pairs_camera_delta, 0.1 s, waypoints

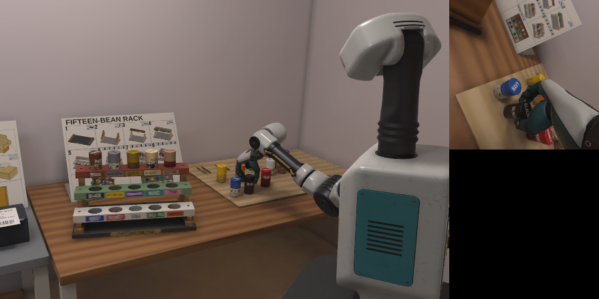R 89 108 1580, 11 87 48, -83 -19 53, 32, tips 15 21 124, 24 67 125, 6 69 125, -9 41 58, -21 40 53. Base. Camera 612, 4 -96 -28

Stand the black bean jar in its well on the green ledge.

position x=+1 y=-14 z=-4 rotation rx=+0.3 ry=-0.5 rz=-0.2 grip=-15 thumb thumb_x=+1 thumb_y=+18 thumb_z=-4 index index_x=-2 index_y=-10 index_z=-2 middle middle_x=+0 middle_y=-6 middle_z=-2 ring ring_x=+0 ring_y=+0 ring_z=+0 little little_x=+0 little_y=+0 little_z=+0 | base forward=+0 left=+1 turn_left=+0.1
